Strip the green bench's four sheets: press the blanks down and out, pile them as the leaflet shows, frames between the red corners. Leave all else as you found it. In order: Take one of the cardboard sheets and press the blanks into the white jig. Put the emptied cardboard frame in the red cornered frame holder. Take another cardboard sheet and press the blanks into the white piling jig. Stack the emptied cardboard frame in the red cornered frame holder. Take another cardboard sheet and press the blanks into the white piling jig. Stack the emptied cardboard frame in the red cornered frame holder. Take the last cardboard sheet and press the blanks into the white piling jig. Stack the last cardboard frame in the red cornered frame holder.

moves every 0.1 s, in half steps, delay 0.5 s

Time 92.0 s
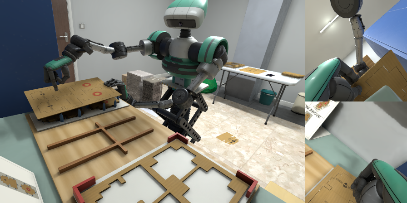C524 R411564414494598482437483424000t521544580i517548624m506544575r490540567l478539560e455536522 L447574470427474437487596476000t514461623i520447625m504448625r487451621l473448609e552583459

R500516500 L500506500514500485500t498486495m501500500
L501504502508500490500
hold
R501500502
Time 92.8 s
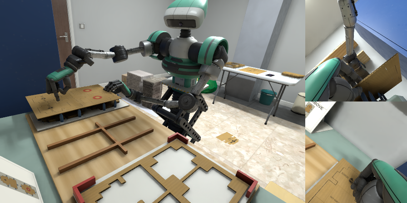C524 R411575414494598482437483425000t521544580i517548624m506544575r490540567l478539560e455541522 L447581470425512436515599501000t514462624i522449625m505448624r487452621l473448609e561587457

R500516500498498501500e498502504
R500520500 L500496500t499485495r501503498
R500522500
R500528500
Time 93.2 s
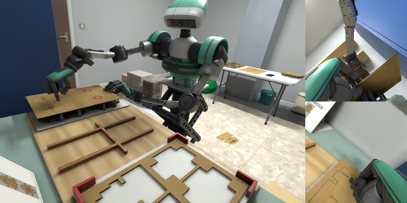C524 R411575414494598482437483425000t521544580i517548624m506544575r490540567l478539560e455541523 L447581470424512436515599500000t514462624i522449625m505448624r487452621l473448609e561587457

R500528500
R500526500 Lt500484495m500503499r501503499
R500508500
R504490502
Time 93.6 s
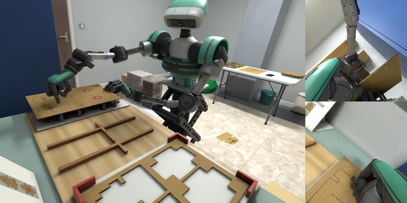C524 R411578414494598482437482424000t521544580i517548624m506544575r490540567l478539560e455541523 L447580470424512436514599502000t514463624i522449625m505448624r488451621l473448609e561587457

R506462506
R510446508
R518456517 L503500501
R530478526 L507500503
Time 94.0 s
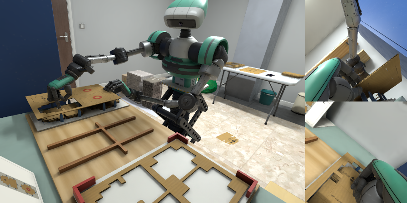C524 R411584414494598482437482424000t521544580i517547624m506544575r490540567l478539560e456544523 L447580470424512436514599502000t514462624i522449625m505449625r488451621l473448609e561587457

R550494545502500499500e476510557 L512500512
R569500561 L519498519
R579504574 L521498520
R586504577 L519498516
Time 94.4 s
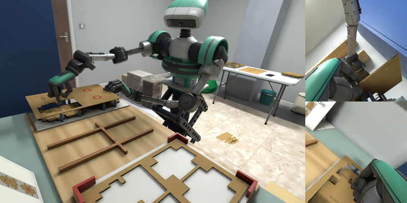C524 R412577415494598481437482424000t521544580i517547624m506544575r490540567l478539560e454542525 L447580470424512436514599502000t514462624i522449625m505449625r488451621l473448609e561587457

R586504577 L514498512501500502500t501484494m500502498r500503499
R581506573e491504563 L511500510
R570506563
R559508551
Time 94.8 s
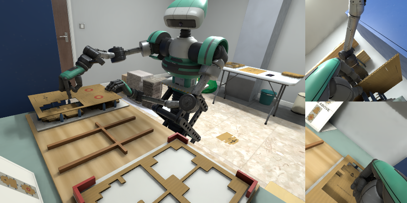C524 R424574426493598481437481424000t521544580i517547624m506544575r490540567l478539560e448546541 L450580472424512436514599502000t514462624i522449625m505449625r488451621l473448609e563589458

R538518533
R520530518
R509536507
R503532501
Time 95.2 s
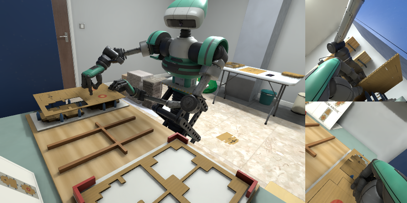C524 R441575442493598481437481425000t521544580i517547624m506544575r490540567l478539560e447548555 L453580475424512436514599503000t515462624i522449625m505449624r488451621l473448609e564590458

R500528500
R500516500
R500490500
R500458500
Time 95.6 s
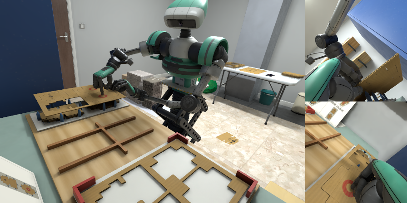C524 R448578448493598481437481425000t521544580i517548624m506544575r490540567l478539560e447549559 L453580475424512436514599502000t515462624i522449625m505449624r488451621l473448609e564590459

R500430500e490470492 L501496502497500502500
R500414500e489462486 L503490501492500507500
R494414494 L504482502486500515500
R488422488 L504474502479500524500e478486490
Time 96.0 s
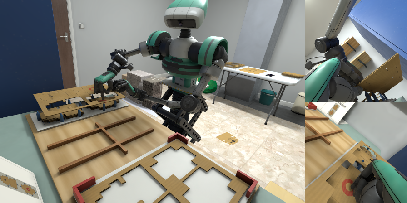C524 R448584448494598482437482424000t521544580i517548624m506544575r490540567l478539560e448551560 L453580475424512436514599503000t515462624i522449625m505449624r488451621l473448609e564590458

R480438482 L504470502475500529500e472482489
R475452478 L505470501476500526500
R469474472 L509474499480500521500
R463490466 L516480492484500516500
